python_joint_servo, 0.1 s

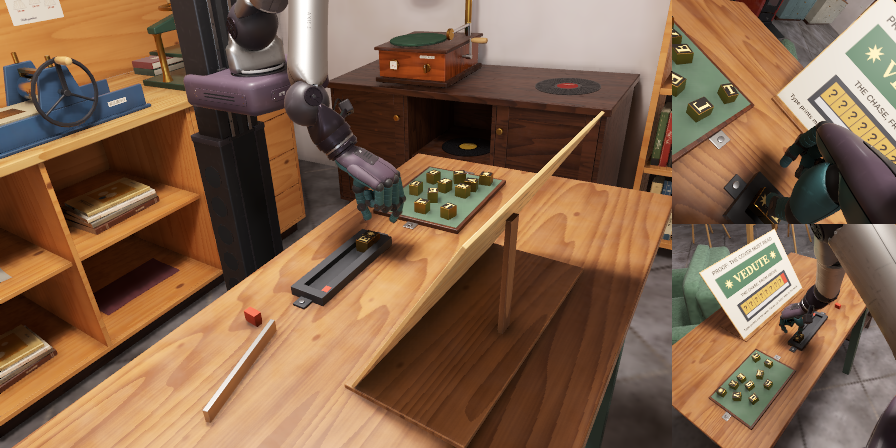R joints 16 53 -24 99 -85 -42 56, 536 -209 68, 0 0 -100, 97 26 0, 20, tips 15 23 124, 15 71 125, 6 44 74, -10 40 66, -22 39 59. Torso joints 775. Base. Camera 1025 -912 528, -57 67 -48, 79 61 -9
arm.servo_j([0.279, 0.923, -0.422, 1.736, -1.485, -0.738, 0.971])
arm.gripper.move(0.020)
arm.move_thumb(0.015, 0.023, 0.124)
arm.move_index(0.015, 0.071, 0.125)
arm.move_middle(0.006, 0.044, 0.074)
arm.move_ring(-0.010, 0.040, 0.066)
arm.move_little(-0.022, 0.039, 0.059)
torso.move(0.775)
base.move(0.000, 0.000, 0.000)

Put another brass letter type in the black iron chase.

arm.servo_j([0.223, 0.965, -0.404, 1.604, -1.734, -0.906, 0.933])
arm.move_thumb(0.014, 0.023, 0.124)
